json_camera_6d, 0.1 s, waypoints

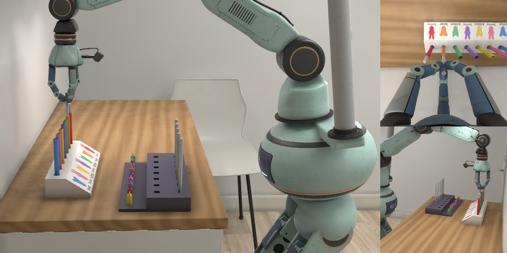R -345 -83 1681, -2 97 25, -43 22 -88, 3, tips 0 -9 146, 9 5 147, -9 5 146. Base. Camera 558, 2 -97 -26
{"arm": {"position": [-0.345, -0.083, 1.681], "rotation": [0.902, 0.125, -0.414, -0.432, 0.216, -0.876], "gripper": 0.003, "thumb": [0.000, -0.009, 0.146], "index": [0.009, 0.005, 0.147], "middle": [-0.009, 0.005, 0.146]}, "base": [0.000, 0.000, 0.000]}

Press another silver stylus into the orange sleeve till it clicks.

{"arm": {"position": [-0.346, -0.033, 1.694], "rotation": [0.898, 0.137, -0.418, -0.439, 0.220, -0.871], "gripper": 0.000, "thumb": [0.000, 0.001, 0.141], "index": [-0.006, -0.005, 0.137], "middle": [0.005, -0.002, 0.137]}, "base": [0.000, 0.000, 0.000]}
